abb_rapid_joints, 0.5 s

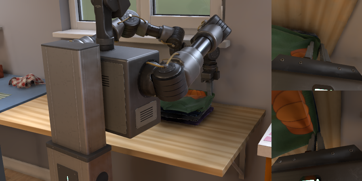R joints 110 -2 -130 62 -58 31 -121, 662 -87 92, 10 2 -99, 98 14 10, 6. L joints 111 -3 -128 67 -60 29 80, 639 69 92, 10 2 -99, 98 14 10, 20. Torso joints 635. Base. Camera -906 -928 662, 73 61 -30, 63 -78 -4
T_ROB_R: MoveAbsJ [110.2,-1.6,-130.1,62.1,-58.2,31.4,-120.7], vmax, fine, tool0;
T_ROB_R: g_MoveTo 5.6;
T_ROB_L: MoveAbsJ [111.2,-2.9,-127.9,66.8,-60.3,28.6,80.1], vmax, fine, tool0;
T_ROB_L: g_MoveTo 20.3;
Set_torso [634.8];
Set_base [0.0,0.0,0.0];

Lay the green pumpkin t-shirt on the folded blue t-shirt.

T_ROB_R: MoveAbsJ [109.7,-3.6,-131.9,57.4,-58.2,34.2,-122.5], vmax, fine, tool0;
T_ROB_R: g_MoveTo 41.9;
T_ROB_L: MoveAbsJ [110.9,-4.0,-129.3,62.8,-60.4,31.0,77.8], vmax, fine, tool0;
T_ROB_L: g_MoveTo 46.3;
